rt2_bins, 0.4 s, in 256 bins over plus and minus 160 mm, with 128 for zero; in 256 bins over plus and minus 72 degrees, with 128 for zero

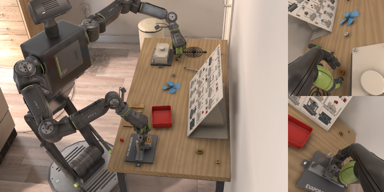R 557 -39 955, 0 0 -100, 89 45 0, 11, tips 13 34 124, 24 60 125, 7 60 125, -10 40 61, -21 39 55. L 316 626 901, 0 0 -100, -85 52 0, 28, tips 15 -25 124, 23 -68 125, 6 -68 125, -10 -40 66, -22 -39 60. Base. Camera 1350 -926 2193, -49 58 -65, 80 60 -7

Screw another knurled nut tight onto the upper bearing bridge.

0 128 128 128 129 128 71 255 126 117 132 129 132 130 128 133 131 128 128 128 127 128 128 128 128 128 128 128 128 181 128 128 128 128 128 128 128 128 128 128 128 128 128 128 128 128 128 128
